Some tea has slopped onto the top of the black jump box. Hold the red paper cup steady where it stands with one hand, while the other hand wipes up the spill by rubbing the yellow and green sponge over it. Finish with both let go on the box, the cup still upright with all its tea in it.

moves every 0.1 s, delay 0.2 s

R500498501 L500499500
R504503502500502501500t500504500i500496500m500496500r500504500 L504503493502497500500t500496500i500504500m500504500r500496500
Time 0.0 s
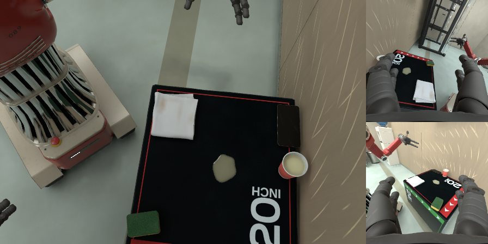C568 R411669257576518562564493424126t518426647i518574647m482574647r482426647e320700273 L514662395487513402405470509126t518574647i518426647m482426647r482574647e456698470

R511509504499505503500t500507500i500493500m500493500r500507500 L511510482504493499500t500493500i500508500m500508500r500492500
R517516506499508505500t500510500i500490500m500490500r500510500 L518517469507489498500t500490500i500510500m500510500r500490500
R521519507499509505500t500510500i500490500m500490500r500510500 L523521461508485498500t500489500i500510500m500510500r500490500
R523521507498510506500t500509500i500490500m500490500r500510500 L526524457510483498500t500498501i500505501m500505501r500495501
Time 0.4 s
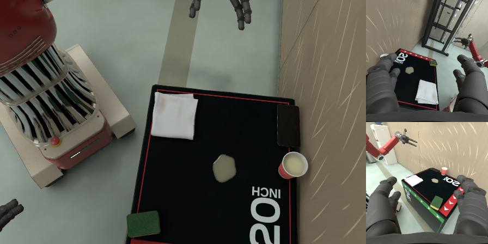C568 R414671258578520560562494422124t518430647i518570647m482570647r482430647e320701274 L517664392491516402405470504124t518570647i518430647m482430647r482570647e456698469

R525522508498511507500t500507500i500489500m500489500r500511500 L527526455510483498500t500489503i500520503m500520503r500480503
R526524508498512507500t500505500i500496500m500496500r500504500 L527526454510482498500t500504500i500501500m500501500r500499500
R527525509498512507500t500505500i500496500m500496500r500504500 L528526453510482498500t500500499i500499499m500499499r500501499
R528525509498512507500t500499500i500496500m500496500r500504500 L528526453511482498500t500501498
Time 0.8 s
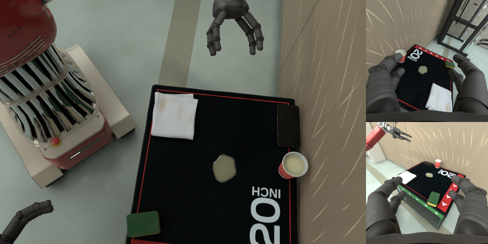C568 R425681260584529546549498413097t518443647i518556647m482556647r482444647e320704278 L529676372515531406406474477097t518559649i518446649m482446649r482554649e460696469

R528525509498512507500t500507501i500480500m500480500r500520500 L528526453511482498500t500492500i500511500m500511500r500489500
R526523508498512507500t500498500i500499500m500499500r500501500 L525524456509483498500t500481501i500529500m500529500r500471500e535487477
R523521507498511506500t500502499i500502499m500502499r500498499 L524522459509484498500t500501499i500498499m500498499r500502499e532497467
R520518507498509505500t500500499i500508499m500508499 L523521462508485498500e527506460
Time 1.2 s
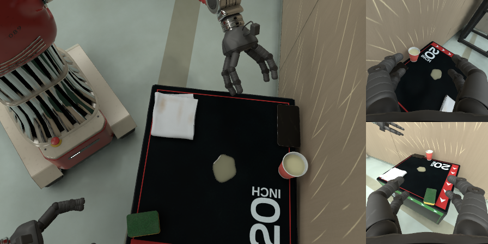C568 R437693263587539531534500406082t518447648i518545647m482545647r482455647e323708281 L541688353538544418415482451094t518557648i518447648m482447648r482553648e472688466

R516515506499508504500 L522519464508485498500e523512454
R514512505499506504500 L522521464508486498500e517519447
R512510503499505503500r500499500 L520517467507487498500t500501500
R511508503499505503500 L517515470506489498500
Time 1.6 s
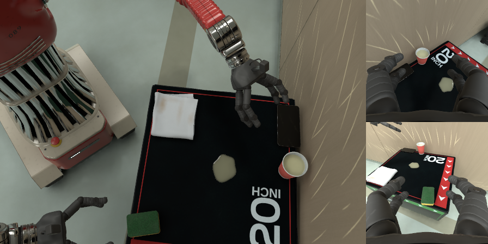C568 R445701265587545519521500402088t518447647i518551646m482551646r482449646e327710285 L551698337554551434426491433101t518559646i518442647m482442647r482558647e484689450

R509508504500505503500 L513511477505491499500
R508506504499504502500 L510508482504494499500
R505503502499502501500 L505503490502496500500
hold
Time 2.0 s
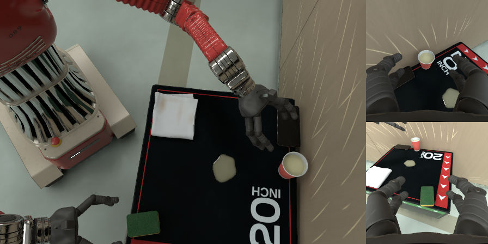C568 R449705266586549513515500401088t518448647i518552646m482552646r482448646e330711287 L558704326564555446436499423102t518560646i518441646m482441646r482559646e487696430

hold
hold
hold
hold
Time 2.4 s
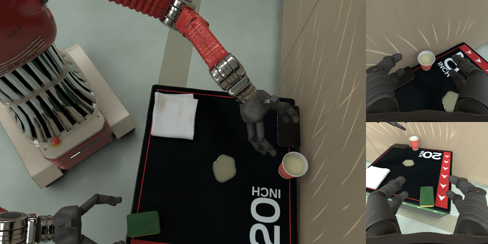C568 R450706266586550512514500401088t518448647i518552646m482552646r482448646e331712287 L559705324565556449438500421102t518560646i518441646m482441646r482559646e487697425

R499498501 L500497501
hold
hold
hold
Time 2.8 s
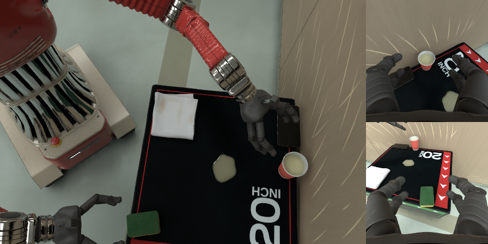C568 R450706266586550512514500401088t518448647i518552646m482552646r482448646e331712287 L559705324565556449438500421102t518560646i518441646m482441646r482559646e487697426

L499500501
R500505501501500500500e502508502 L499506501e505499505
R500515501501500501500e503518502 L499515500501500500500e510501509
R500525501e502527501 L500524500e512506509
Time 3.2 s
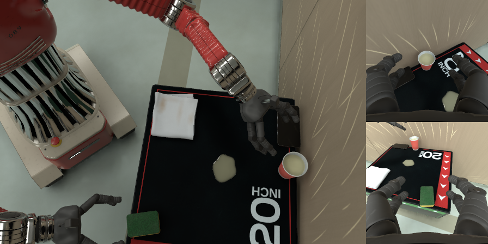C568 R450706266586550512514500401088t518448647i518552646m482552646r482448646e331712287 L559705325565556449438500421102t518560646i518441646m482441646r482559646e488697426

R499527500e501530501 L500528500e510511508
R499525500e501529501 L500525501e508513507
R500521500e501527500 L500522501e507514505
R500520500e502526499 L500520500e507514504
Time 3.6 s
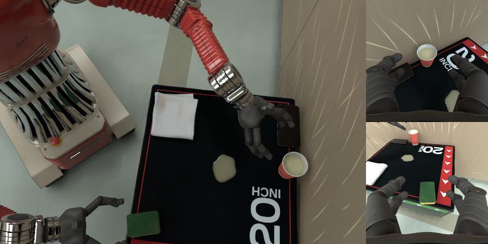C568 R450716267585551512514501401088t518448647i518552646m482552646r482448646e332721288 L559715325565556449438501421102t518560646i518441646m482441646r482559646e492699429

R500518501e502526498 L499518500e507514504
R500515501e503525497 L499514500e507513504
R500508500e504523495 L500508501e508511503
R500500500499500499500e503513496 L500500500499500500500e506504503
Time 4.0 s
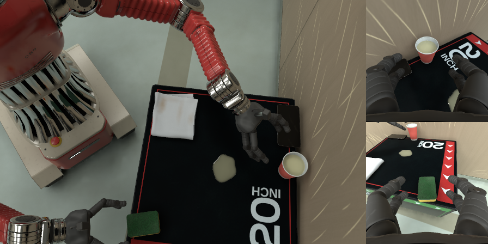C568 R450725267585551512514501401088t518448647i518552646m482552646r482448646e332732288 L559724325565556449438501421102t518560646i518441646m482441646r482559646e494705431

L500496500
hold
hold
hold
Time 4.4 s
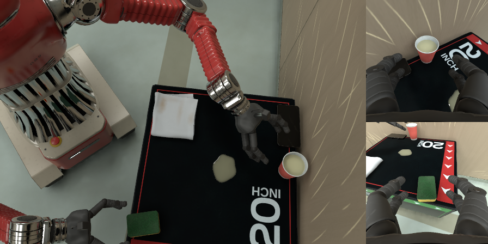C568 R450726267586550512514500401088t518448647i518552646m482552646r482448646e334738286 L559725325566556449438500421102t518560646i518441646m482441646r482559646e497707432

R505509501 L509506494
R510520502 L519514486t500496500i500502500m500502500r500498500
R515529504 L527522480500500499500t500493500i500505500m500505500r500495500
R515529504t500502500i500498500m500498500r500502500 L528522479i500505500m500505500r500495500
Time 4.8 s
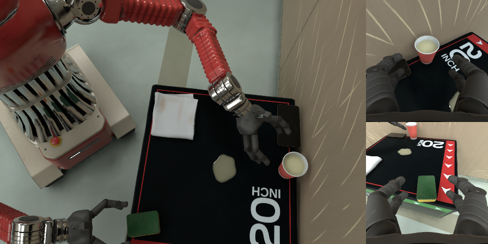C568 R451728267586550512514500401088t518448647i518552646m482552646r482448646e334738287 L560727324565556449438500421102t518560646i518441646m482441646r482559646e497708431

R513526504t500506500i500495500m500495500r500506500 L525520481i500506500m500506500r500494500
R511521503i500494500m500494500 L521516484i500506500m500506500r500494500
R508515502i500494500m500494500r500506500 L515511488
R506511502 L510508492t500498500
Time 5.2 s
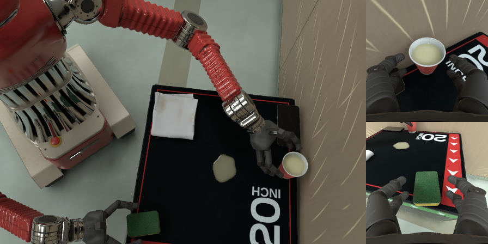C568 R457740268586550512514500401085t518450647i518550646m482550646r482450646e336741291 L571736315566556449438500421091t518553646i518446646m482446646r482554646e497713419

R503505501t500501500i500498500m500498500 L506503496t500497500
Rt500502500 Lt500497500
Rt500498500i500499500m500499500r500502500 Li500505500m500505500r500495500
Rt500503500i500493500m500493500r500508500 Lt500494500i500512500m500512500r500488500
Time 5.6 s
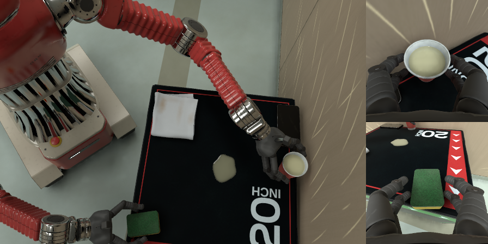C568 R459745268586550512514500401075t518454647i518545646m482545646r482455646e338741293 L576740311566555449438500421085t518551646i518450646m482450646r482550646e497714413

Rt500501500i500498500m500498500r500502500 Lt500498500i500502500m500502500r500498500
Rt500505500i500496500m500496500r500504500 Lt500496500i500502500m500502500r500498500
Rt500507500i500495500m500495500r500505500 Lt500494500i500502500m500502500r500498500
Rt500510500 Lt500491500i500507500m500507500r500493500
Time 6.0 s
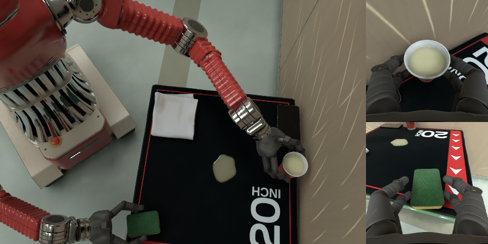C568 R459745268586550512514500401070t518455647i518541646m482541646r482460646e337741293 L576740311566555449438500421074t518547646i518457646m482457646r482543646e497714413

Rt500510500i500495500m500495500r500505500 Lt500489500i500510500m500510500r500490500
Rt500505500i500495500m500495500r500505500 Lt500497500i500502500m500502500r500498500
Rt500504500i500495500m500495500r500505500 Lt500498500i500504500m500503500r500497500
Rm500495500r500505500 Lt500499500
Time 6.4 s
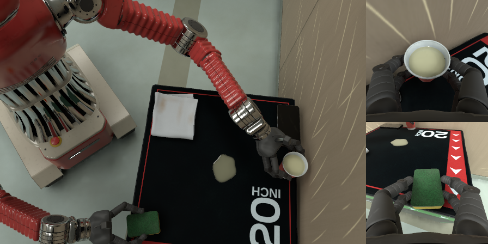C568 R459745268586550512514500401054t518466647i518536646m482538647r482462647e337741293 L576740311566555449438500421062t518539647i518461647m482463646r482537646e497714413

Rm500495500r500505500 Lt500497500i500506500m500503500r500497500
Rm500495500 Lt500496500m500503500
Rt500503499i500496499m500496499
Rm500496499r500504499
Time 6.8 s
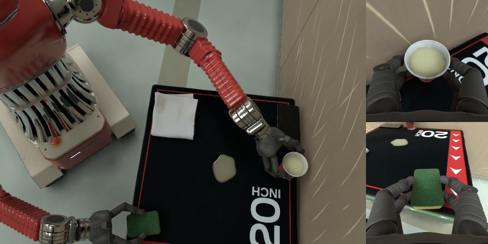C568 R459745268586550512514500401048t518469647i518532646m482536647r482464647e337741293 L576740311566555449438500421061t518539647i518462647m482464647r482536647e497714413

Rt500499500i500500501m500497500r500503500
Ri500502501m500496500r500504500
Rm500495500r500505500
R500497501m500494500
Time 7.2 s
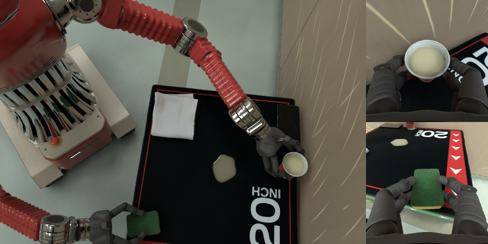C568 R459745268586550512514500401044t518470646i518530646m482536647r482465647e337741293 L576740311566555449438500421060t518538647i518462647m482465647r482535647e497714413

R502486502m500493500r500506499
R507474505r500507499
R520475512m500493499
R534484521500501500500m500493499r500507499
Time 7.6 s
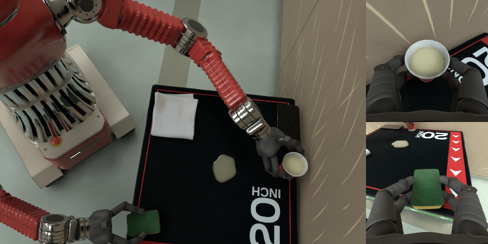C568 R460742269586550512514500401047t518468647i518531647m482534647r482466647e338741292 L576740311566555449438500421060t518538647i518462647m482465647r482535647e497714413

R543493527r500507499
R545496529m500493499r500507499
R545497529500501500500m500493498r500507499
R545497529r500507499
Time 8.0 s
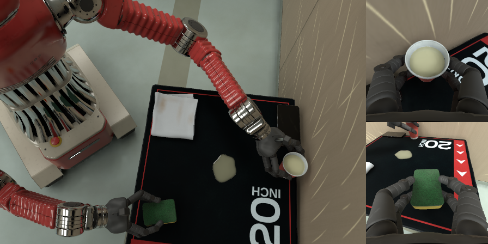C568 R472737276586550511513500401047t518468647i518531647m482533647r482467647e350739294 L576740311566555449438500421059t518538647i518462647m482465647r482535647e497714413

R545498528m500493498
R545498529500501500500
R545498528r500507499
R545498530e534480510
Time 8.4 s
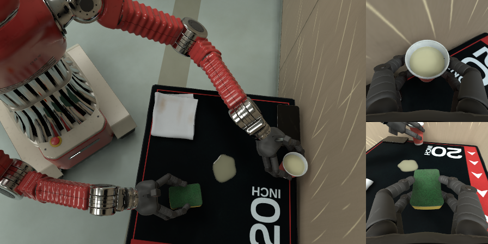C568 R493737289586550511512500401047t518468647i518531647m482531646r482468647e366735300 L576740311566555449438500421059t518538647i518463647m482465647r482535647e497714413

R543498528500501500500r500507498e530475497
R541499526m500495499e529471492
R534502521500501499500e525473494
R524506515500501499500e517480497
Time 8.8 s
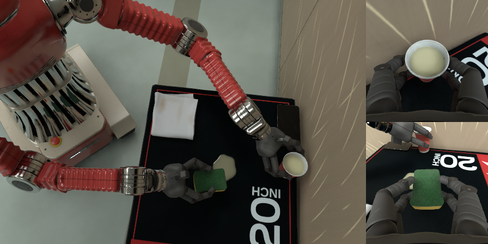C568 R510737299586550510511501401047t518468647i518531647m482531646r482468647e381727304 L576740311566555449438500421059t518538647i518463647m482465647r482535647e497714413

R512510508m500495500r500506499e509489498
R504511502e502496497
R500506499e499499497
hold
